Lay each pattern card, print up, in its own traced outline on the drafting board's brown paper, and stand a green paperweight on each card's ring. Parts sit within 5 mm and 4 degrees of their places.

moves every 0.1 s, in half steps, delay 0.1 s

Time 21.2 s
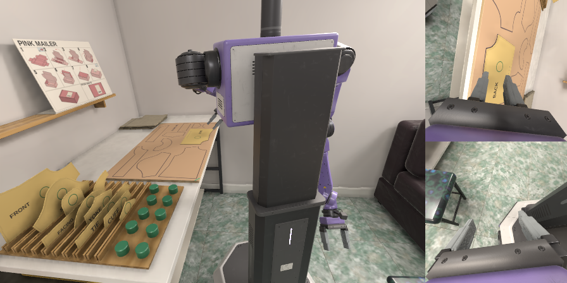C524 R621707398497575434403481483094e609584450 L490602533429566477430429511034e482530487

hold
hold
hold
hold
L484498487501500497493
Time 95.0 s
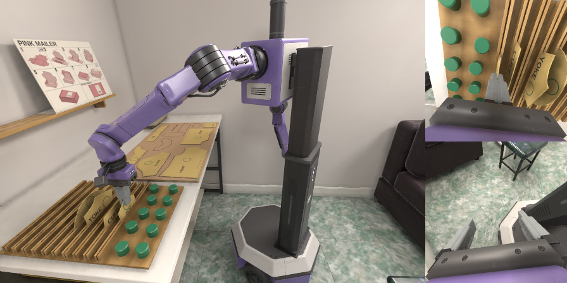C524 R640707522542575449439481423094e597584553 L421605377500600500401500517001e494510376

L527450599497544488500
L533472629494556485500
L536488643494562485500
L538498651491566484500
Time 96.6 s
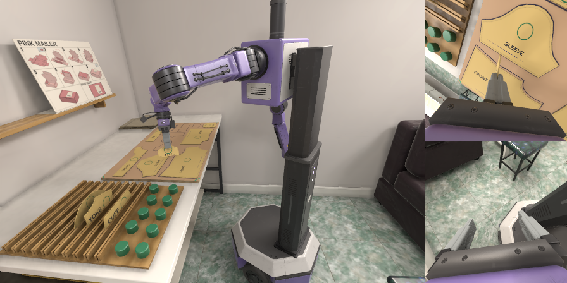C524 R640707522542575449439481423094e597584553 L442599460504595469490532594001e467520399

L531504651484568502500e443542642
L530502654484568504500e454538653
L530502654485568506500e466532656
L529502657485568506500e480530657
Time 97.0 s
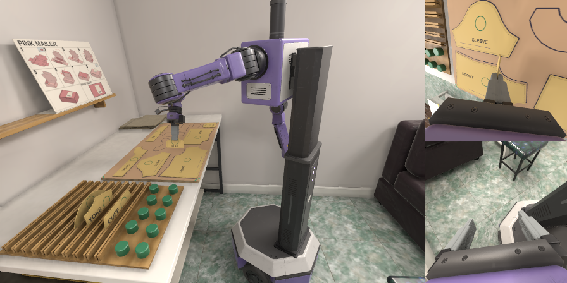C524 R640707522542575449439481423094e597584553 L446599483490592461523540589001e457526420

L529502657486568508500e493528658
L529502657487568510500e507526655
L528500659487568512500e520528651
L528500659488568513500e532528642
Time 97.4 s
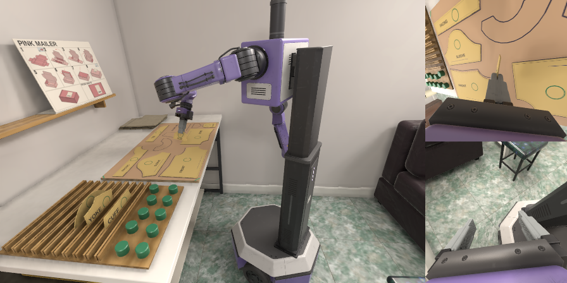C524 R640707522542575449439481423094e597584553 L451600506473588460550548572001e455531445

L529502661490570513500e543528638
L529502661491570515500e552530628
L529502663493570514500e560528622
L529502663493568516500e567526611
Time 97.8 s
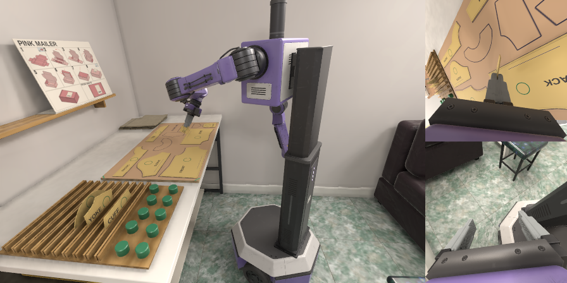C524 R641707522542575448439481423094e597584552 L455600531454583468568556547001e460535466

L530500665495568515500e573522604
L530500665496568517500e576514597
L531504662499568518500e577506589
L530510654500566517500e574498582
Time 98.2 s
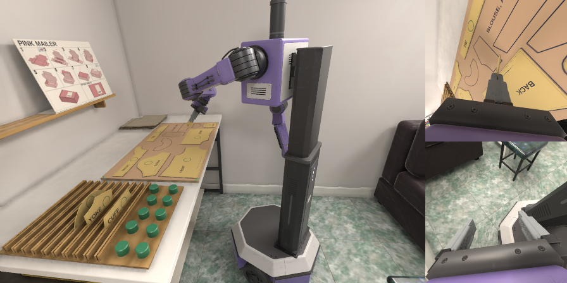C524 R640707522542575448439481423094e597584553 L459600556439578484575563519001e471538483

L526516645502562516500e574498571
L523530625502554514500e573504559
L518544603502544510500e572512549
L511550569503530507500
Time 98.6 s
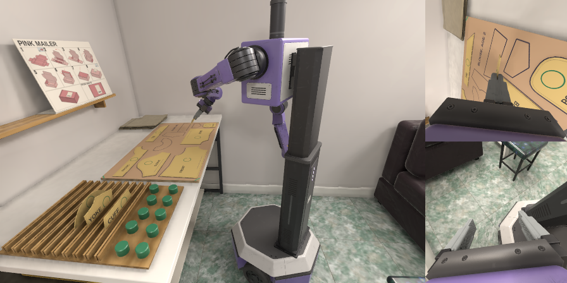C524 R640707522542575448439481423094e597584552 L464603577431572503572569496001e483538496

L505548539
L500534517503510501500
hold
hold
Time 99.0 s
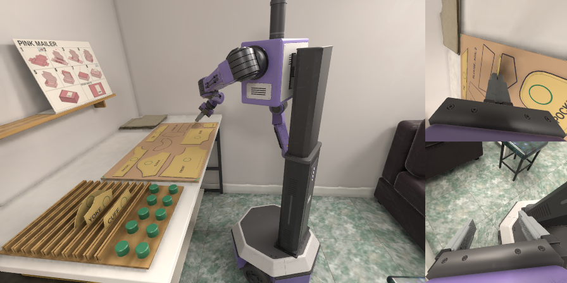C524 R641707522542575448439481423094e597584553 L465609584430571510570571489001e492541500

hold
L497502499
hold
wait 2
L497506499
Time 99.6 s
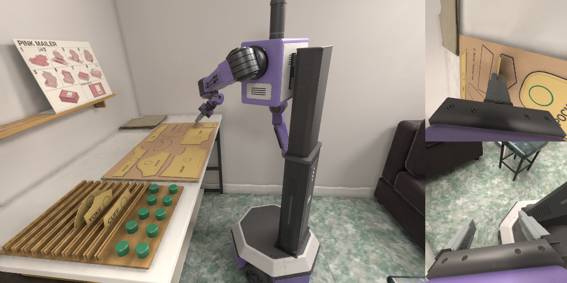C524 R641707522542575448439481423094e597584553 L465610584430571511570570489001e492541500

L498510501500500500533
L500512500
L500508500
hold
